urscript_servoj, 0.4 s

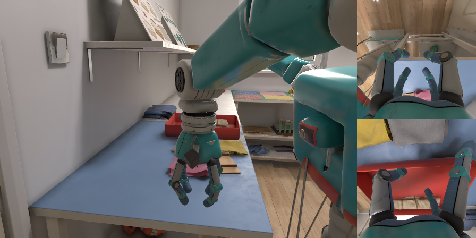R joints 118 87 -123 95 112 -73 72, 460 -474 104, -3 -3 -100, 61 -79 1, 57, tips 0 -34 123, 93 0 111, 0 36 123, -97 0 108. L joints 119 67 -108 116 -68 69 105, 424 224 120, -1 1 -100, 74 67 0, 43, tips 0 29 123, 28 0 123, 0 -28 123, -28 0 123. Torso joints 296. Base. Camera 405 646 371, 12 -96 -24, -99 -13 0
servoj([2.0513, 1.5216, -2.1517, 1.6585, 1.9496, -1.2724, 1.2525]) # right
rq_move(140) # right
set_thumb([0.000, -0.034, 0.123]) # right
set_index([0.093, 0.000, 0.111]) # right
set_middle([0.000, 0.036, 0.123]) # right
set_ring([-0.097, 0.000, 0.108]) # right
servoj([2.0848, 1.1645, -1.8854, 2.0218, -1.1904, 1.2044, 1.8370]) # left
rq_move(167) # left
set_thumb([0.000, 0.029, 0.123]) # left
set_index([0.028, 0.000, 0.123]) # left
set_middle([0.000, -0.028, 0.123]) # left
set_ring([-0.028, 0.000, 0.123]) # left
set_torso([0.296])
set_base([0.000, 0.000, 0.0000])

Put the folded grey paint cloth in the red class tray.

servoj([2.0458, 1.4583, -2.1465, 1.6699, 1.9847, -1.2581, 1.5842]) # right
rq_move(171) # right
set_thumb([0.000, -0.026, 0.123]) # right
set_index([0.096, 0.000, 0.109]) # right
set_middle([0.000, 0.027, 0.123]) # right
set_ring([-0.095, 0.000, 0.108]) # right
rq_move(166) # left
set_middle([0.000, -0.029, 0.123]) # left
set_base([0.000, 0.000, 0.0003])
